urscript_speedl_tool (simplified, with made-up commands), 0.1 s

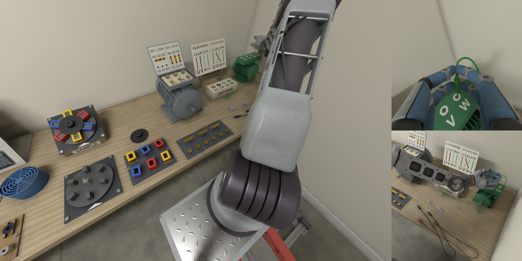R 398 291 957, 11 24 97, 96 22 -17, 0, tips 18 -7 147, 18 5 147, -18 12 146, -18 -11 146. Base. Camera 525, 0 78 63, 100 0 0

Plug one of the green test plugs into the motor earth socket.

speedl(in_tool([0.021, 0.032, 0.079, 0.44, 0.43, -0.42]), a=5)
rq_move(255)
set_thumb([0.000, 0.000, 0.000])
set_index([0.000, 0.000, 0.000])
set_middle([0.000, 0.000, 0.000])
set_ring([0.000, 0.000, 0.000])
set_base([0.000, 0.000, 0.00])
